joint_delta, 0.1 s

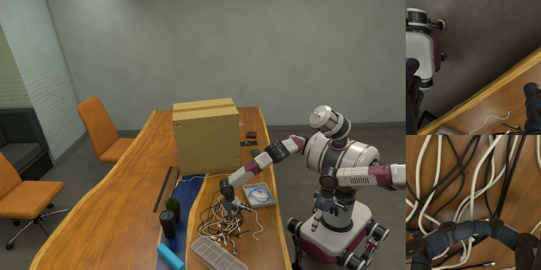R joints 134 -16 -35 82 -134 62 -22, 623 -306 784, -19 5 -98, -94 28 20, 0, tips 0 -7 129, 23 93 137, 0 4 132, -23 93 137. L joints 158 31 57 120 125 70 70, 482 120 968, -1 0 -100, 100 0 -1, 126, tips 0 76 145, 23 -74 147, 0 -74 147, -23 -74 147. Torso joints 105. Camera 1423 537 1915, -53 -71 -46, -77 63 -8

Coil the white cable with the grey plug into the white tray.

R520495492502492524503500t500507496i500494504m500485490r500494504 L498500499499499499499500
